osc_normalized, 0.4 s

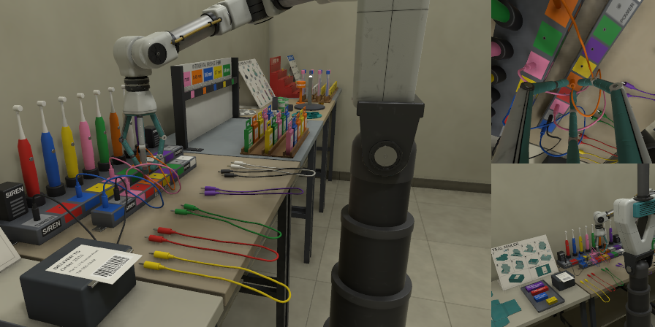R 572 -186 72, 0 0 -100, -100 1 0, 22, tips 0 -17 200, 15 9 200, -15 9 200. Base. Camera 45 644 391, 28 -91 -31, -96 -29 -1

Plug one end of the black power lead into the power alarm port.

[-0.006, 0.002, 0.103, 0.000, 0.000, 0.000, 0.74, 0.000, 0.000, 0.000, 0.000, 0.000, 0.000, 0.000, 0.000, 0.000, 0.000, 0.000, 0.000]
